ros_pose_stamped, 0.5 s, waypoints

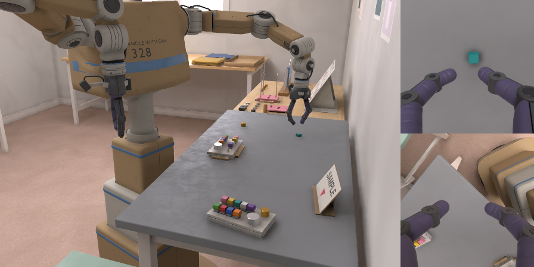R 283 -319 1062, 0 0 -100, -88 47 0, 42, tips 0 -30 146, 0 29 146. L 427 484 909, 0 -1 -100, 51 86 -1, 25, tips 0 21 146, 0 -20 146. Base. Camera 1040 -880 1378, -60 72 -34, 77 64 -1
right_pose: {position: {x: 0.2832, y: -0.3189, z: 1.0618}, orientation: {x: -0.515, y: 0.857, z: -0.001, w: 0.000}}
right_gripper: {position: 0.0417}
right_thumb: {thumb_x: 0.0000, thumb_y: -0.0296, thumb_z: 0.1462}
right_index: {index_x: 0.0000, index_y: 0.0287, index_z: 0.1465}
left_pose: {position: {x: 0.4271, y: 0.4844, z: 0.9091}, orientation: {x: -0.263, y: -0.965, z: 0.003, w: 0.000}}
left_gripper: {position: 0.0248}
left_thumb: {thumb_x: 0.0000, thumb_y: 0.0209, thumb_z: 0.1463}
left_index: {index_x: 0.0000, index_y: -0.0204, index_z: 0.1463}
base: {forward: 0.0000, left: 0.0000, turn_left: 0.000}

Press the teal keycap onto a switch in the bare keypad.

right_pose: {position: {x: 0.2829, y: -0.3191, z: 1.0617}, orientation: {x: -0.515, y: 0.857, z: -0.001, w: 0.000}}
right_gripper: {position: 0.0416}
right_thumb: {thumb_x: 0.0000, thumb_y: -0.0292, thumb_z: 0.1458}
right_index: {index_x: 0.0000, index_y: 0.0286, index_z: 0.1468}
left_pose: {position: {x: 0.4331, y: 0.4922, z: 0.9023}, orientation: {x: -0.252, y: -0.968, z: 0.000, w: -0.002}}
left_gripper: {position: 0.0251}
left_thumb: {thumb_x: 0.0000, thumb_y: 0.0211, thumb_z: 0.1463}
left_index: {index_x: 0.0000, index_y: -0.0208, index_z: 0.1464}
